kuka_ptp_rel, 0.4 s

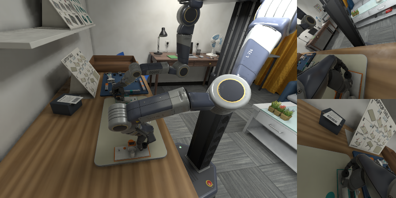R joints 23 1 -17 87 -25 -61 46, 458 -312 833, 0 0 -100, 71 -70 0, 14, tips 15 28 124, 16 69 125, 7 45 63, -10 43 56, -22 42 51. L joints 12 51 -66 35 76 -95 -134, 454 112 835, 0 0 -100, 89 46 0, 16, tips 15 -25 124, 15 -70 126, 7 -43 69, -10 -42 59, -21 -39 54. Torso joints 709. Base. Camera 630 470 1298, -39 -77 -51, -91 42 5

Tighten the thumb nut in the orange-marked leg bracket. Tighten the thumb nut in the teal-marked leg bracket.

R: PTP_REL {A1 6.26, A2 -0.52, A3 7.20, A4 2.42, A5 31.98, A6 4.88, A7 -56.19}
R: GRIP(15.8)
R: SET_thumb({thumb_x 0.2, thumb_y -3.8, thumb_z 0.1})
R: SET_middle({middle_x 0.0, middle_y -1.1, middle_z 2.5})
R: SET_ring({ring_x 0.4, ring_y -0.4, ring_z 2.3})
R: SET_little({little_x -0.4, little_y -1.0, little_z 1.6})
L: PTP_REL {A1 15.07, A2 -8.82, A3 3.06, A4 17.50, A5 -2.79, A6 9.27, A7 28.78}
L: GRIP(17.3)
L: SET_middle({middle_x -0.2, middle_y -0.6, middle_z 3.1})
L: SET_ring({ring_x 0.1, ring_y 0.1, ring_z 2.6})
L: SET_little({little_x -0.2, little_y 0.0, little_z 2.2})
